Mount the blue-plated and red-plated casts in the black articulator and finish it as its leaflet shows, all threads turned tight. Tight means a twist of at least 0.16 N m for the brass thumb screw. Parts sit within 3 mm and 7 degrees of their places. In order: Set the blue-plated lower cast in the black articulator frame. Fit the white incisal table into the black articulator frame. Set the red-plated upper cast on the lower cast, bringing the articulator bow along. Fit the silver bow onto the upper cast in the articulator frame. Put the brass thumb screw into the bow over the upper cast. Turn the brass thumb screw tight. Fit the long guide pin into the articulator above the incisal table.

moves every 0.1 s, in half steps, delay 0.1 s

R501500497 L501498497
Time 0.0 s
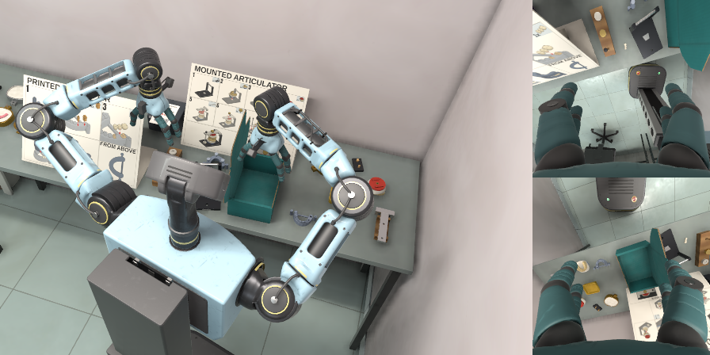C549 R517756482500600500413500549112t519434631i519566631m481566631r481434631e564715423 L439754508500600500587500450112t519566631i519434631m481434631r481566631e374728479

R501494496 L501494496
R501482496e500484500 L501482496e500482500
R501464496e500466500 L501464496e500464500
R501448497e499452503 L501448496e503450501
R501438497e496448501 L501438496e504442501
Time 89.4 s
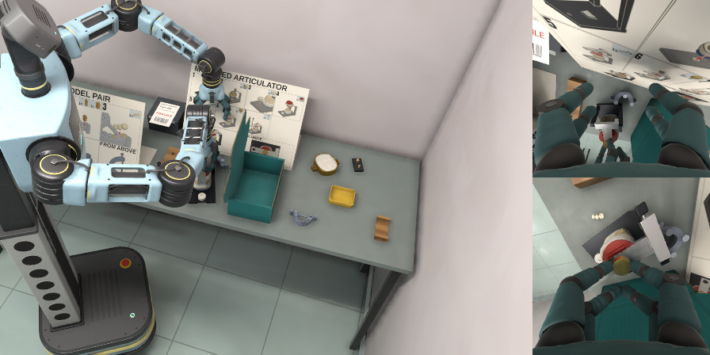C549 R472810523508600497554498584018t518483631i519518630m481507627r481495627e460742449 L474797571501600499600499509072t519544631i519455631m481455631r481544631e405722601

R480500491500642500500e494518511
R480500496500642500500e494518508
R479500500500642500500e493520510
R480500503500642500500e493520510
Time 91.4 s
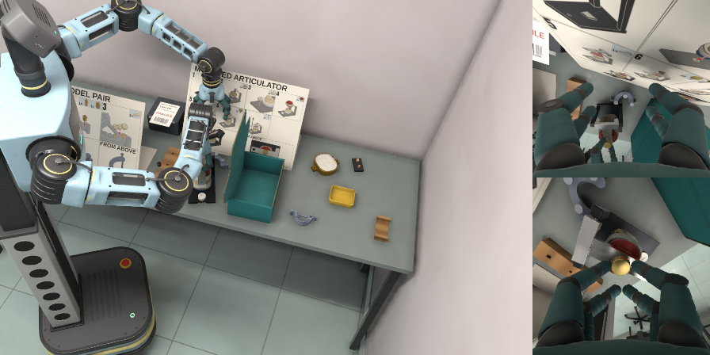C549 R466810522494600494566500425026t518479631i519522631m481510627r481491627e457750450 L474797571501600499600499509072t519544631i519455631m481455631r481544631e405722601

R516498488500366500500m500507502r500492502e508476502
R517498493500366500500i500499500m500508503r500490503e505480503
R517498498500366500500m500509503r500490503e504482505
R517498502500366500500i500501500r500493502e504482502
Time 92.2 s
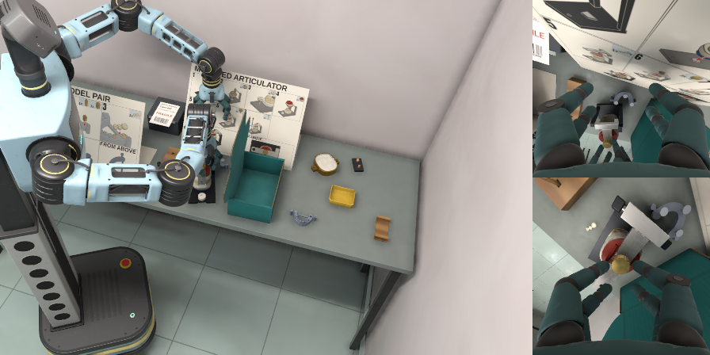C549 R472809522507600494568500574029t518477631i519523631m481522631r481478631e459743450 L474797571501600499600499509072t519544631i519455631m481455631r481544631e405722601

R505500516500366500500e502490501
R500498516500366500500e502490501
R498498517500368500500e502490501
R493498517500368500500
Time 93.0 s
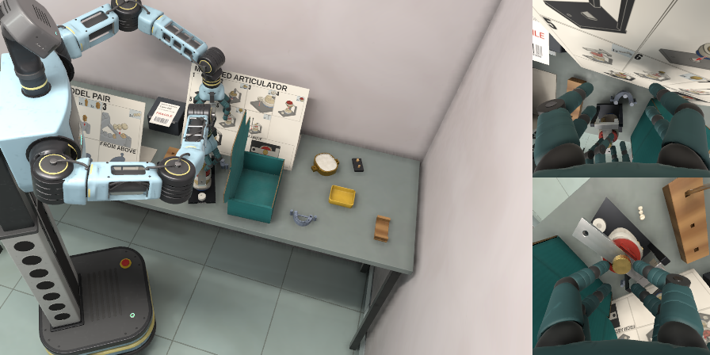C549 R472809529505600507420500560029t518477631i519523631m481522631r481477631e460740450 L474797571501600499600499509072t519544631i519455631m481455631r481544631e405722601

R478500502502366501500e501494503
R479498498500366500500
R480498496500366500500
R480500491500366500500
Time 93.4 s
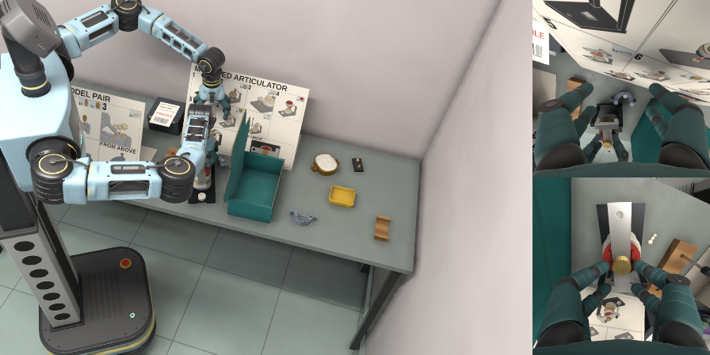C549 R468810529498600508402500481029t518477631i519523631m481522631r481477631e460739450 L474797571501600499600499509072t519544631i519455631m481455631r481544631e405722601

R482500488500366500500
R484500483500366500500e500498504
R489500483502374501500e501492503
R493498487502412501500
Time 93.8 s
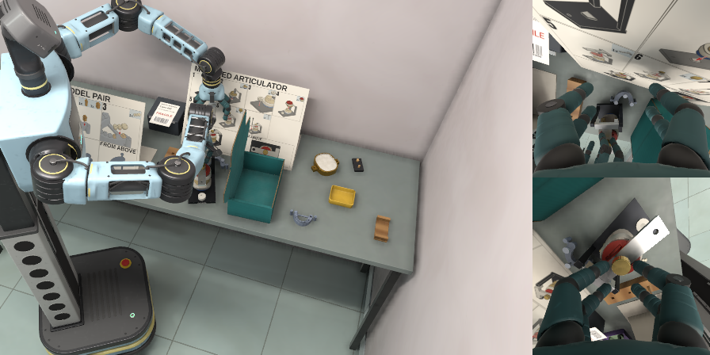C549 R465810527493600504448500414029t518477631i519523631m481522631r481477631e460739450 L474797571501600499600499509072t519544631i519455631m481455631r481544631e405722601

R495498493
hold
hold
hold
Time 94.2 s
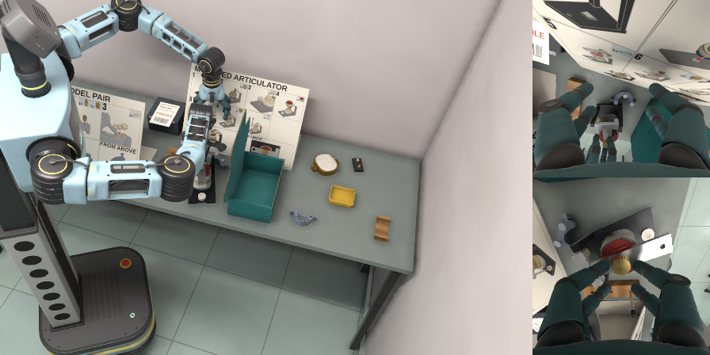C549 R464810526491600503474500403029t518477631i519523631m481522631r481477631e460738450 L474797571501600499600499509072t519544631i519455631m481455631r481544631e405722601

hold
R498500499500502500500t500505500i500496500m500496500r500505500
R498500499500504500500
R498498499500504500500r500505500
R498498499500508500500t500503500i500496500m500496500r500504500
R498498499500516500500t500501500i500500501m500500501r500501500
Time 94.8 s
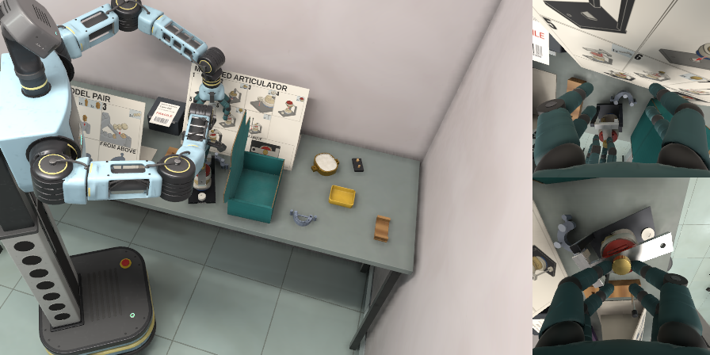C549 R464810527491600503473500404023t518481631i519520631m481519631r481482631e460739451 L474797571501600499600499509072t519544631i519455631m481455631r481544631e405722601

R499500502500528500500t500505498i500493498m500494498r500508497
R502500505500554500500t500510496i500486495m500487495r500514494
R505500507500580500500t500513495i500481492m500482492r500518492
R509498509500606500500m500486494
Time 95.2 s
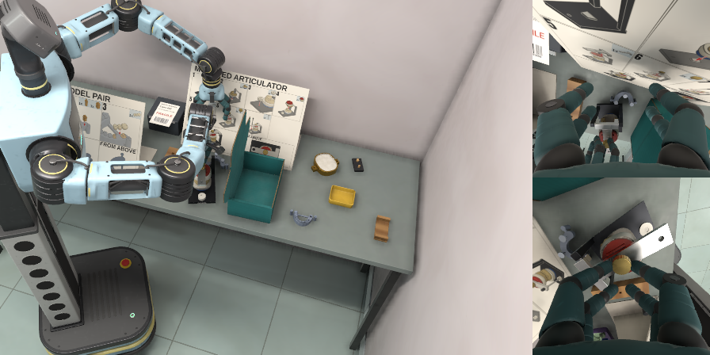C549 R465810528492600504451500413019t518483630i519519631m481511628r481491628e460739451 L474797571501600499600499509072t519544631i519455631m481455631r481544631e405722601

R511498508501622498500i500481492e501498503
R514498508500630500500t500512496
R516498504500632500500
R516498500500634500500
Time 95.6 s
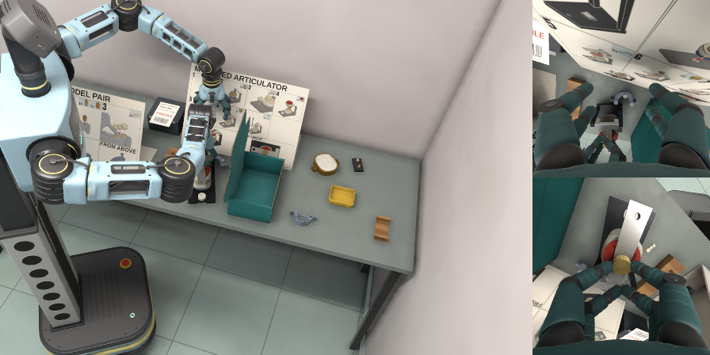C549 R467810530497600509405500470019t518483630i519518630m481507627r481495626e460739450 L474797571501600499600499509072t519544631i519455631m481455631r481544631e405722601

R518498496500634500500
R515498492500634500500e500500504
R515498490500634500500e500496504
R512498486500634500500
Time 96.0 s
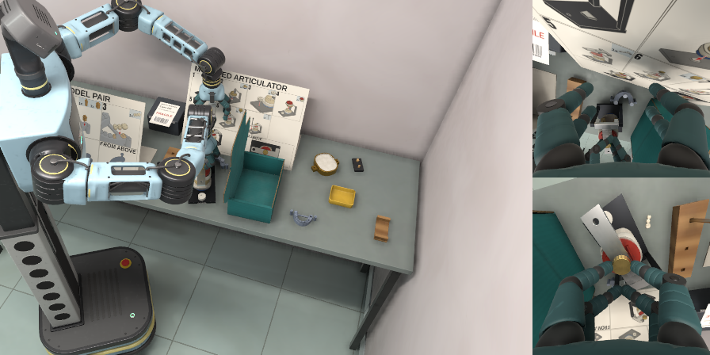C549 R471810529504600508414500550019t518483630i519518630m481507627r481495626e460740450 L474797571501600499600499509072t519544631i519455631m481455631r481544631e405722601

R509498482500636500500
R506498480500636500500
R501498480500634500500
R497498480500634500500e497506505
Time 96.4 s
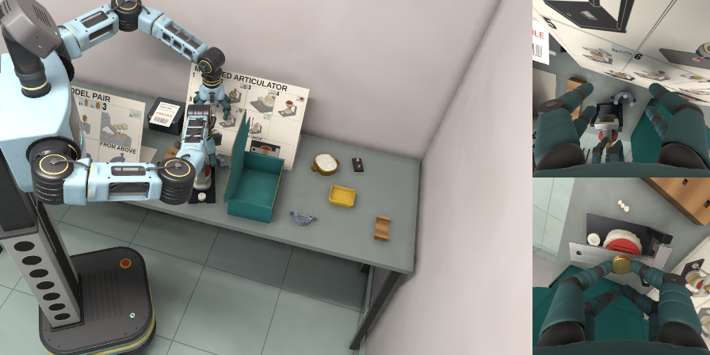C549 R473810526508600502480500598019t518483630i519518630m481507627r481495626e460741450 L474797571501600499600499509072t519544631i519455631m481455631r481544631e405722601

R493498480500634500500e498504504
R490498481500634500500e497508501
R486498483500634500500e496514503
R484498487500636500500e495516504
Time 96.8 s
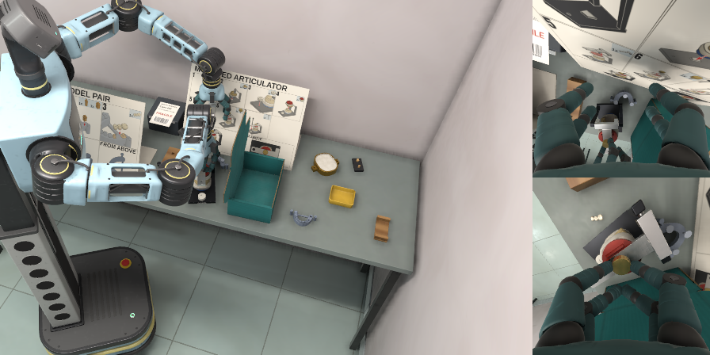C549 R472810523507600495559500581019t518483630i519518630m481507627r481495626e459742450 L474797571501600499600499509072t519544631i519455631m481455631r481544631e405722601

R481498490500636500500e495516504
R480498494500634500500e495516502
R480498496500634500500e495518502
R479498500500634500500e495518502
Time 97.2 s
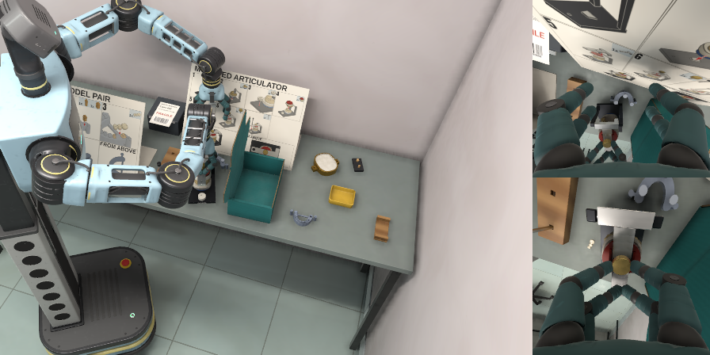C549 R469810521501600491600500510019t518483630i519518630m481507627r481495626e459745450 L474797571501600499600499509072t519544631i519455631m481455631r481544631e405722601

R480498503500634500500e496518500
R482498508500634500500e495518502
R483498511500634500500e493520501
R486498513500634500500e493520501
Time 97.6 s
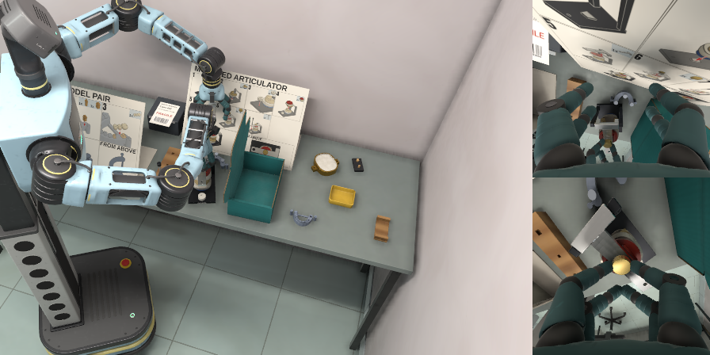C549 R466810522494600494574500433019t518483630i519518630m481507627r481495626e458748450 L474797571501600499600499509072t519544631i519455631m481455631r481544631e405722601

R490498515500628500500e493518501
R493500510500588500500
R495498504500544500500
hold
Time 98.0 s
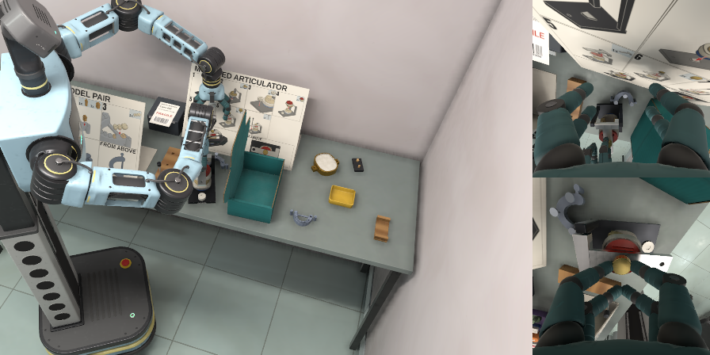C549 R464810525491600499515500401019t518483630i519518630m481507627r481495626e457751450 L474797572501600499600499509072t519544631i519455631m481455631r481544631e405722601

hold
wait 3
R497498496501498498500t500506498i500491497m500497499r500503499
R498498495501490498500t499500500i500499500m500501500r500501500
R501498489500450500500t500498500i500502500m500502500r500498500
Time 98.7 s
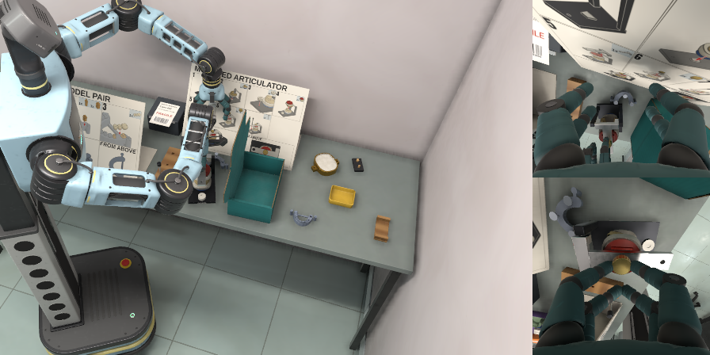C549 R464810525491600499513500401019t518483630i519518630m481507627r481495627e457752450 L474797571501600499600499509072t519544631i519455631m481455631r481544631e405722601

R504498484500408500500t500496500i500504500m500504500r500496500
R507498483500378500500t500496500i500504500r500495500
R511498483500368500500t500497500m500503500e507478504
R515498485500366500500i500501500m500507502r500491502e508476506
